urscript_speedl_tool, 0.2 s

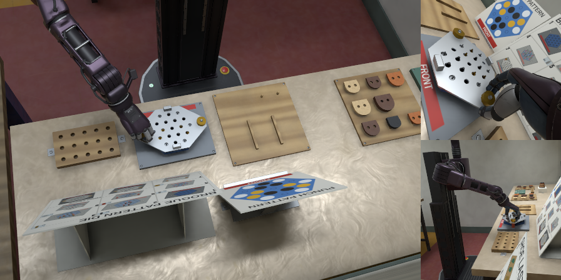R -104 1048 504, 0 100 0, 73 0 -68, 33, tips 13 17 104, 20 62 105, 6 62 105, -8 33 55, -18 32 50. Base. Camera 1908, 8 90 42, 100 -9 0

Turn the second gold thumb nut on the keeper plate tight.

speedl(in_tool([0.002, 0.001, -0.001, -0.01, 0.00, -0.03]), a=5)
rq_move(151)
set_thumb([0.000, 0.000, 0.000])
set_index([0.000, 0.000, 0.000])
set_middle([0.000, 0.000, 0.000])
set_ring([0.000, 0.000, 0.000])
set_little([0.000, 0.000, 0.000])
set_base([0.000, 0.000, 0.00])
